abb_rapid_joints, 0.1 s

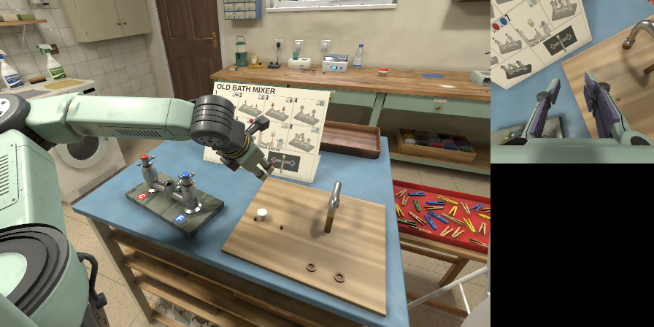R joints -63 108 73 135 104 75 -51, 695 -72 157, 65 -8 -76, -41 -88 -25, 42. Torso joints 618. Base. Camera 216 -256 508, 76 35 -56, 40 -92 -4
MoveAbsJ [-62.8,107.6,73.0,135.2,104.4,74.8,-50.6], vmax, fine, tool0;
g_MoveTo 42.2;
Set_torso [617.8];
Set_base [0.0,0.0,0.0];

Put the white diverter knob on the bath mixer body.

MoveAbsJ [-57.0,108.1,74.0,127.7,89.3,80.2,-39.8], vmax, fine, tool0;
Set_base [0.1,0.0,0.0];
